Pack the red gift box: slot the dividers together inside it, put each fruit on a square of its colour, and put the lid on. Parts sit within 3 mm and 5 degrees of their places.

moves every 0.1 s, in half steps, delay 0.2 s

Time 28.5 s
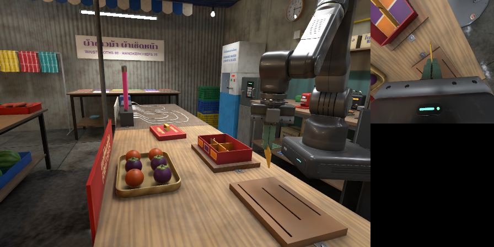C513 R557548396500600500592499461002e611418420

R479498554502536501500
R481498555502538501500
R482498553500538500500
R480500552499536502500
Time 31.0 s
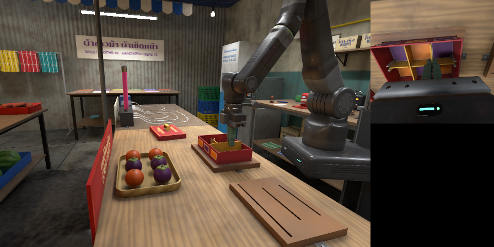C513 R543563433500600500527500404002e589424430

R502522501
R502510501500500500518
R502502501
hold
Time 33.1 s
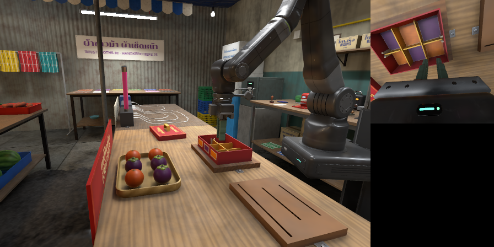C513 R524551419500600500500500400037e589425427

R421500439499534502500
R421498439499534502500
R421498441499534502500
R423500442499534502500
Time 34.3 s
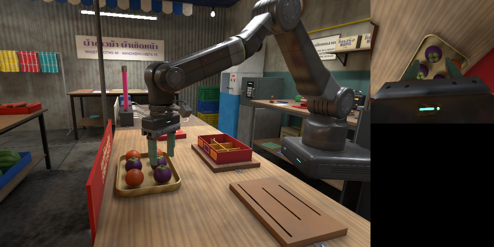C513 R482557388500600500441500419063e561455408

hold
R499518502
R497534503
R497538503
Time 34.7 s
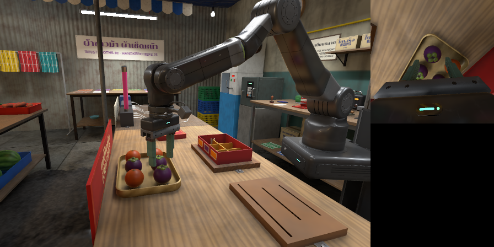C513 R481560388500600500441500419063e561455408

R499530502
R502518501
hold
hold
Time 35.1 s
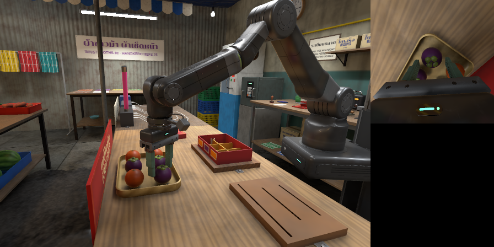C513 R481566388500600500441500419063e558459407

R503498503500500500486
hold
hold
hold
hold
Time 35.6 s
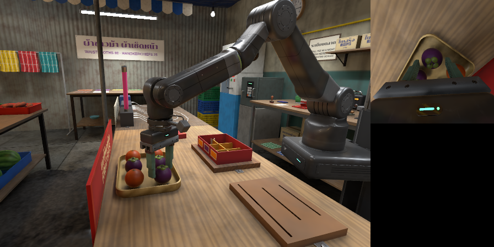C513 R481566388500600500441500419052e558459407

hold
R502496501500500500497
R502492501500500500497
R501470502
R505444503
R520424512
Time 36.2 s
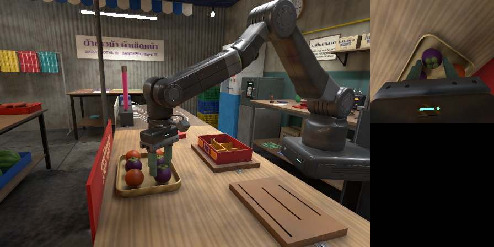C513 R481563388500600500441500419051e559458407

R537420523
R558438538
R578466548
R587486553
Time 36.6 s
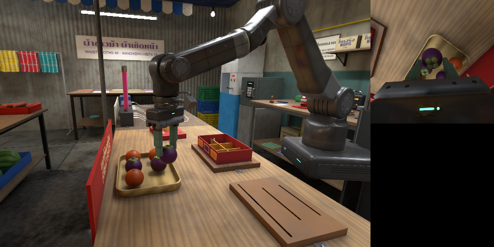C513 R489548392500600500441500419051e568445412

R589494555
R589498555
R589498555
R589498555
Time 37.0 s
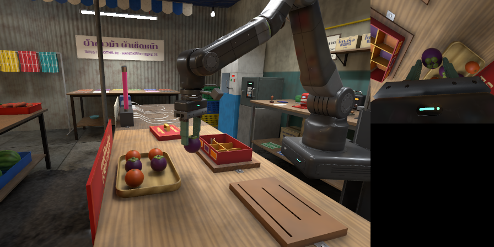C513 R510547405500600500441500419051e580432419

R589498555
R589498555
R589498555
R589500553
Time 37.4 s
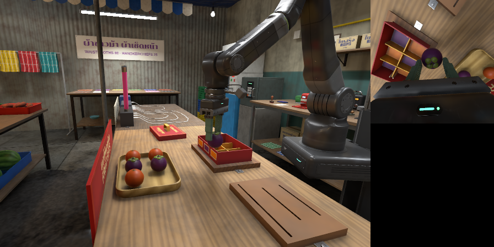C513 R527547416500600500441500419051e593423426

R584502550
R566508541
R546512529
R523510515
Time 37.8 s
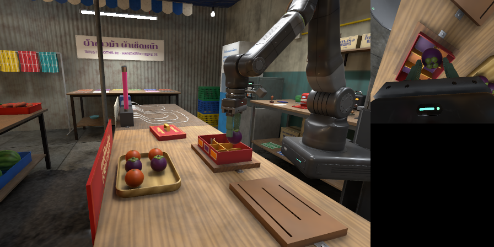C513 R545548426500600500441500419051e603418431

hold
hold
hold
R502510501
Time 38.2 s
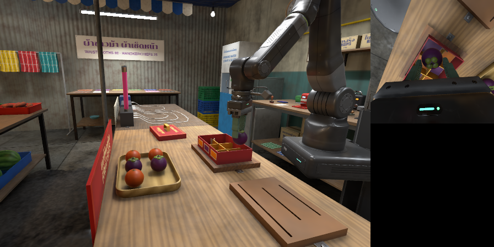C513 R547549428500600500441500419051e604418432

R502524501
R500540500
R500548500
R500548500
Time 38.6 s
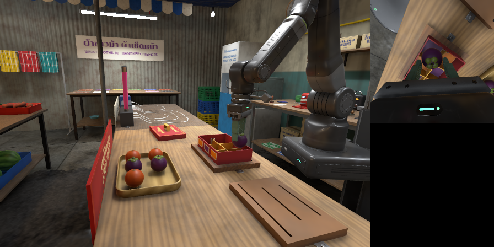C513 R547556428500600500441500419051e599420430

R502542501
R502528501
R501512502498500501503
hold
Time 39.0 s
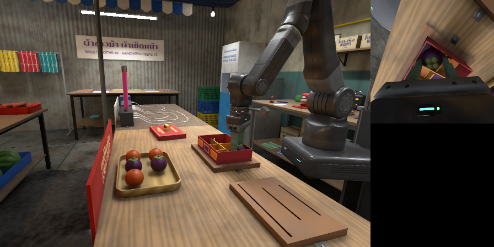C513 R547564427500600500441500419051e591424427

R502498501500500500500
hold
R502500501
hold
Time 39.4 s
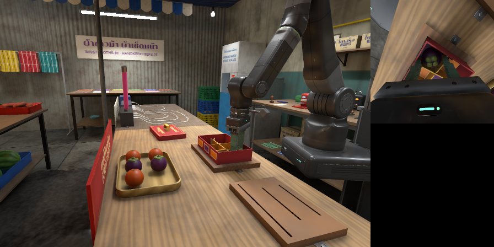C513 R547564427500600500441500419054e591424427

hold
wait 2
R502472501
R496444499
R470436496
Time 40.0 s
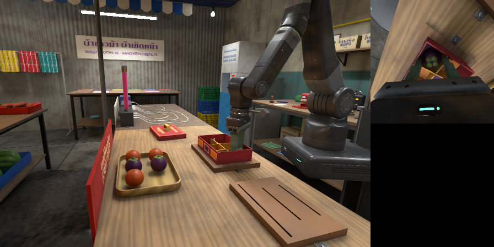C513 R547560427500600500441500419054e593423428

R439446494
R413468491
R402488488500500500509
R398498487
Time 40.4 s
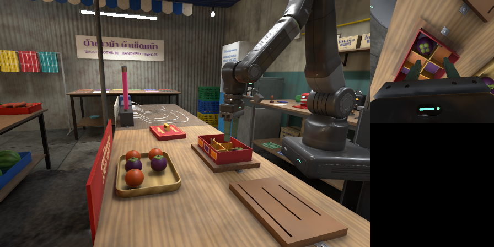C513 R532551426500600500441500419054e595422430

R398500487
R397500489
R397498489
R400498487
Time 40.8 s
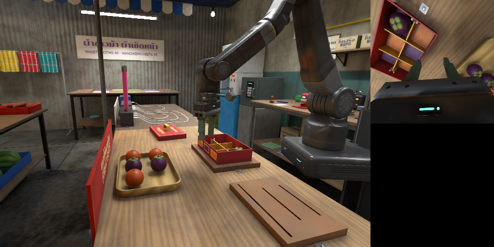C513 R509551423500600500441500419060e581430428

R400498487
R399498489
R397500489
R398500487
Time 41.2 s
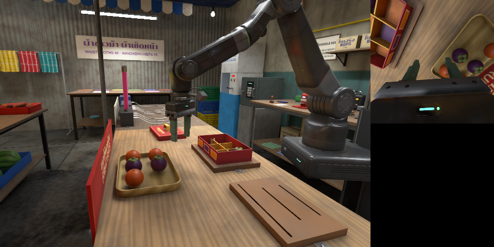C513 R489551421500600500441500419063e567441426

R400502487
R399508489
R406514489
R432524492
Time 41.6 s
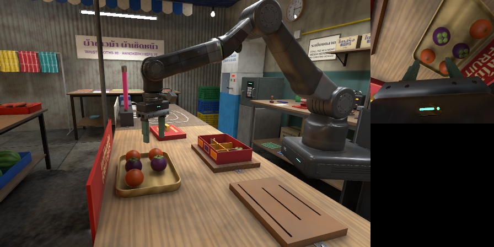C513 R464552418501600500441500419063e552459423

R459528497
R482516499
hold
R502498501
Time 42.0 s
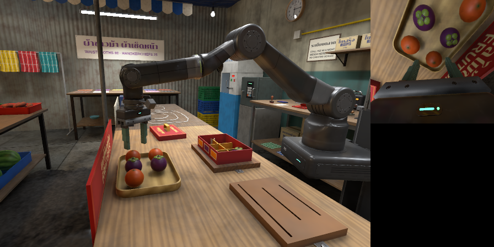C513 R455557417500600500441500419063e545472422

hold
R501502502
R499516502
R498532501
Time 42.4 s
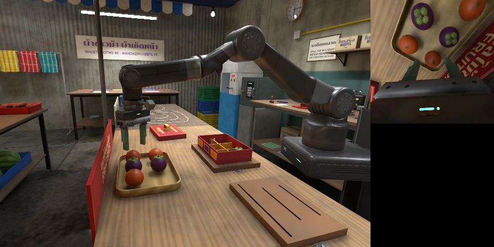C513 R455558417500600500441500419063e545472422

R498538501
R499530502
R502516501
R502504501
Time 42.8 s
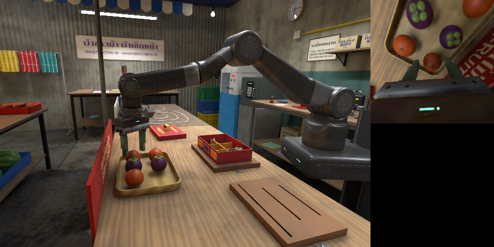C513 R455565417500600500441500419063e543476422

hold
R502498501500500500486
hold
hold
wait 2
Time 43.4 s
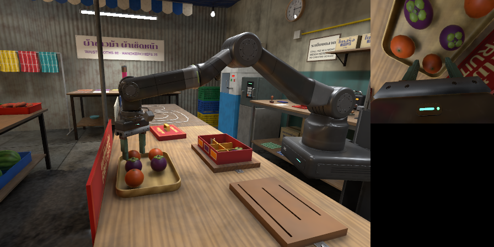C513 R455566417500600500441500419062e543477422

R501498502500500500496
hold
hold
R502496501500500500496
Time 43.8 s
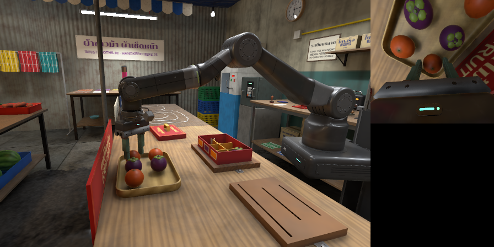C513 R455566417500600500441500419050e542477422

R502496501500500500509
R504498501500500500490
hold
hold
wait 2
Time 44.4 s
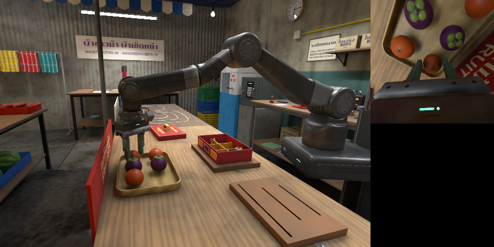C513 R455566417500600500441500419049e543477422

hold
hold
hold
hold
R502498501500500500508
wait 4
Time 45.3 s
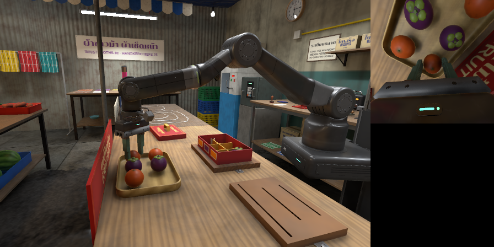C513 R455566417500600500441500419047e542477422

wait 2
R501498502500500500508
R501498502500500500508
hold
R502496501499500502508
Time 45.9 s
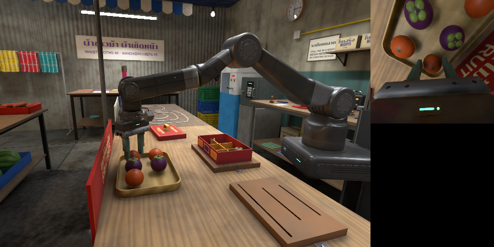C513 R455566417501600500441501419049e542477422

hold
R504496501500500500500
R504490501
R501466502
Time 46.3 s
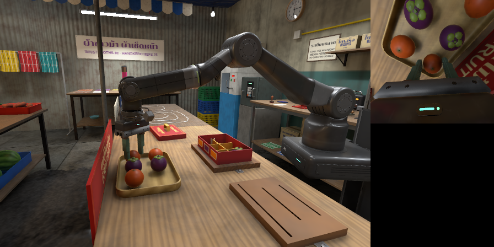C513 R455566417500600500441500419049e543477422

R507438504
R525420513
R546420523
R569444537
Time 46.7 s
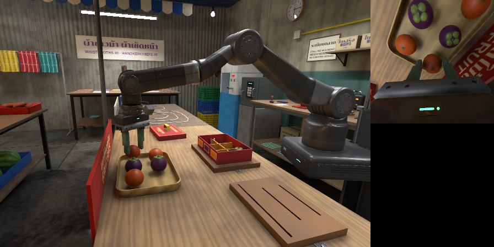C513 R456557417500600500441500419049e546469423

R587472546
R595488548
R595496548
R595498548
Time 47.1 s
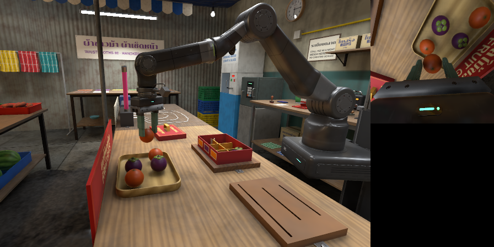C513 R472547426500600500441500419049e559449428

R595498548
R595498548
R595498548
R593498548
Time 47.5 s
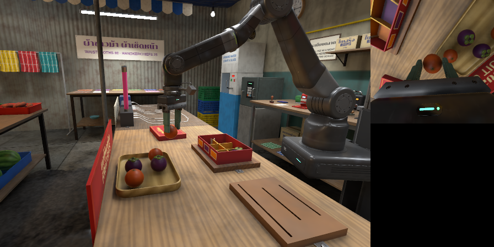C513 R495547437500600500441500419049e571436434

R593498548
R595500548
R587502544
R567508535
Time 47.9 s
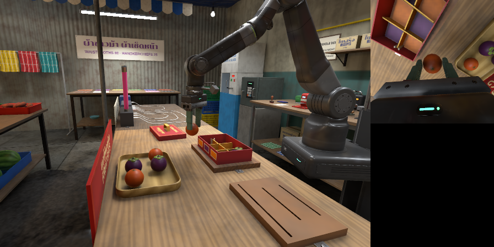C513 R513547446500600500441500419049e584426439

R544512522
R520508510
R506502502
hold
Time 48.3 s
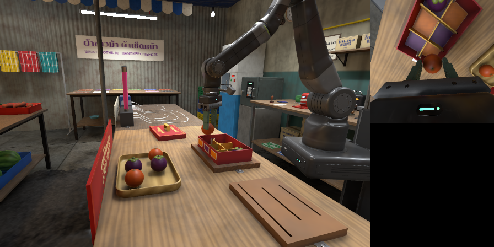C513 R526549453500600500441500419049e589424442

hold
R502510501
R502526499
R502540499
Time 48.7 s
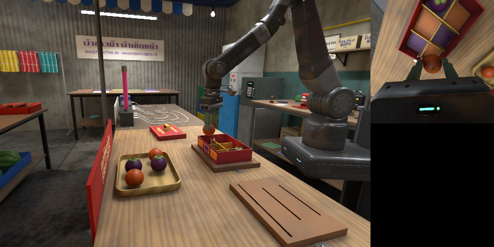C513 R526551453500600500441500419049e588424441

R501546498499500502500
R502548501
R502542501
R502526501
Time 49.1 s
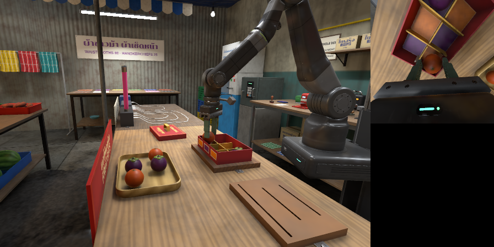C513 R526560452500600500441500419049e581428441

R502512501500500500510
R502502501500500500504
hold
hold
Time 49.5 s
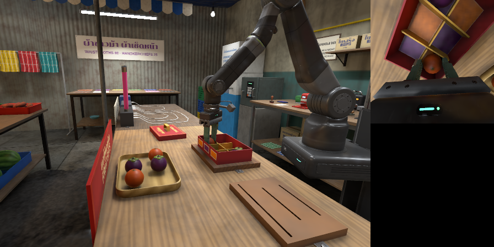C513 R526564452500600500441500419051e578430441

hold
hold
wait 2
R502474501
R499448498
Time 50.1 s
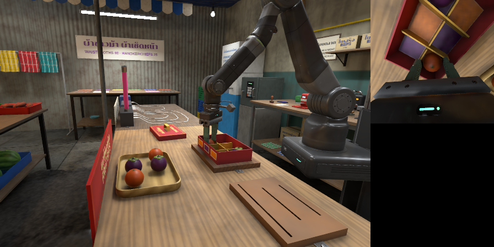C513 R526564452500600500441500419053e578430441

R481438487500490500500
R455446473500480500500
R435466464500472500500
R427484457500468500510
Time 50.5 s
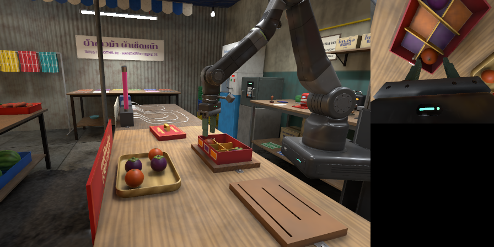C513 R520553450500600500447500415053e583427440

R423496456500466500500
R423498456500466500500
R423500454500466500500
R423500454499466502500
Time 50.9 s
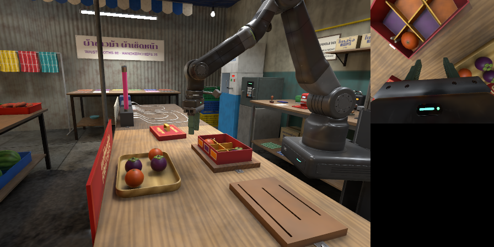C513 R503551440500600500470500405063e575433435

R423500456499468502500
R425502457499468502500
R425508457500466500500
R428516460500468500500
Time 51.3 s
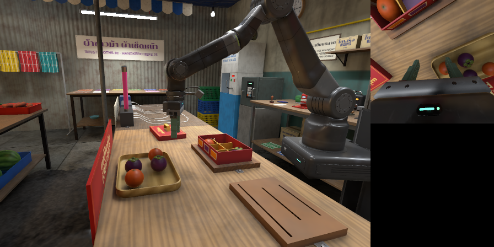C513 R484551429500600500499500400063e564443430

R448526471499478502500
R469528483499486502500
R488516492
hold
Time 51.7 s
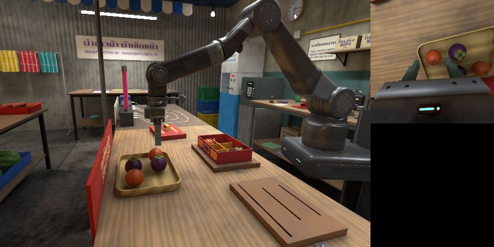C513 R473557424500600500514500401063e555454426

hold
hold
hold
R499516502
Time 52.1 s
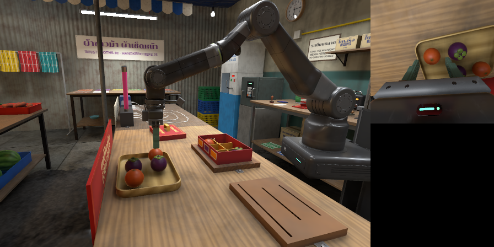C513 R473557423500600500514500401063e555454426

R498534501
R499540502
R500532500
R502516501
R502504501
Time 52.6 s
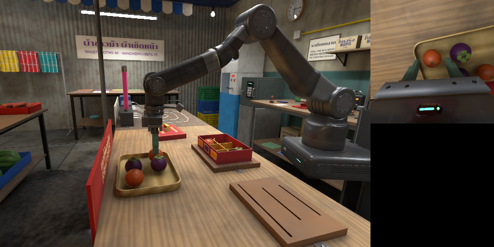C513 R472564423500600500514500401063e552458425

hold
R501498502498498499497
hold
R502498501500500500500
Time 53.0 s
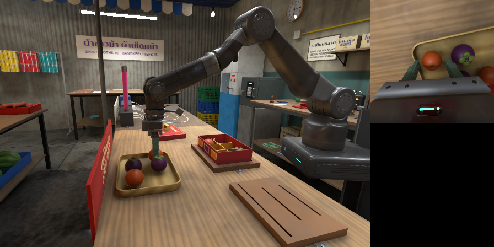C513 R472566423500600500515500401063e552459425

R502498501500500500497
hold
R501498502500500500497
hold
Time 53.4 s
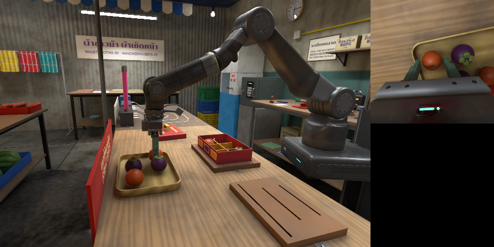C513 R472566423500600499515499401057e552459425

R502498501500500500497
hold
R502498501499500502497
hold
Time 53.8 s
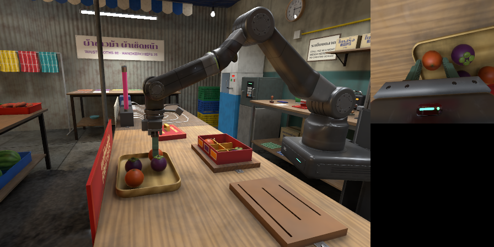C513 R472566424500600500515500401052e552459425

hold
hold
hold
R504466501
R508434502
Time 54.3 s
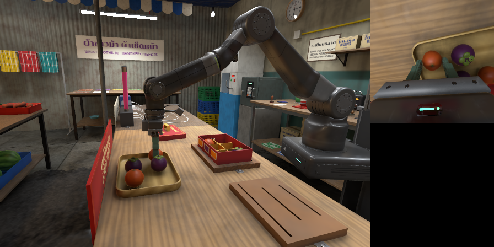C513 R472566423500600499515499401050e552459425

R529416508
R554420515500498500500
R581442524500496500500
R598472529501494498500
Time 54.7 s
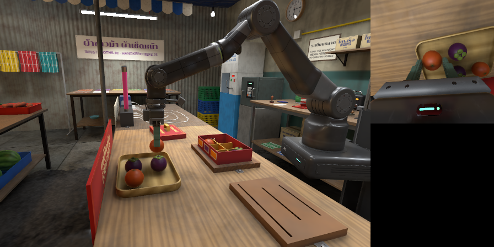C513 R478550425499600499515500401050e561447427

R608490531501494498500
R610496530500494500500
R610498530500494500500
R608500529501496498500
